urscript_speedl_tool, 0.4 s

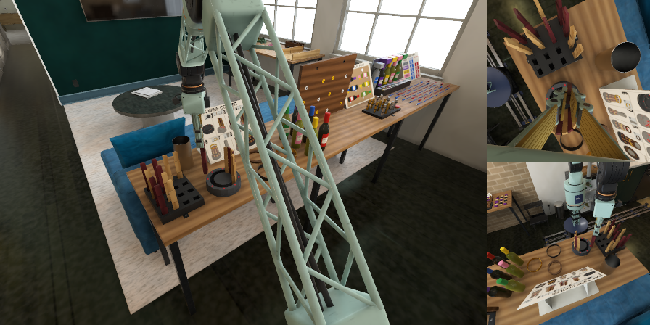R -197 568 923, 0 100 0, -6 0 100, 8. Base. Camera 810, 0 59 80, 100 0 0

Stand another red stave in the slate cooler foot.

speedl(in_tool([-0.148, 0.072, 0.019, 0.00, 0.02, -0.06]), a=5)
rq_move(255)
set_base([0.000, 0.000, 0.000])
